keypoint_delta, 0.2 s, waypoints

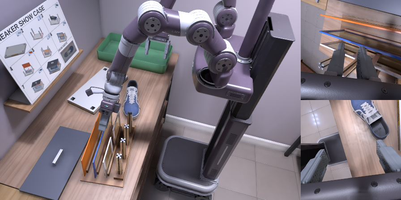R 80 713 1030, -10 90 -42, -92 7 38, 94. L -141 796 609, -22 85 -48, 10 51 86, 26. Base. Camera 993, 5 71 70, 100 -7 0

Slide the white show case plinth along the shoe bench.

R500500500500500500500500500 L477501534485505528489514522
